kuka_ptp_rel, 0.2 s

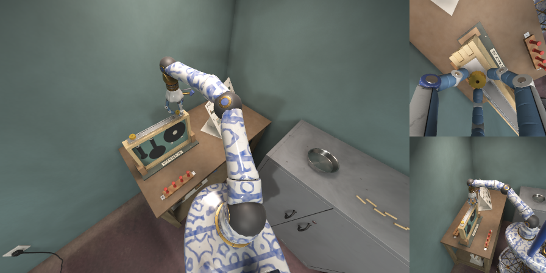R joints 11 60 69 55 -54 92 -105, 631 150 316, 0 0 -100, -80 59 0, 36, tips 0 -26 146, 22 13 146, -23 13 146. Torso joints 576. Base. Camera 14 134 834, 61 -14 -78, -22 -97 0

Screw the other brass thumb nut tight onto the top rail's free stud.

PTP_REL {A1 0.83, A2 2.00, A3 4.46, A4 0.21, A5 -3.96, A6 1.65, A7 -22.15}
GRIP(36.3)
SET_torso({t1 0.9})
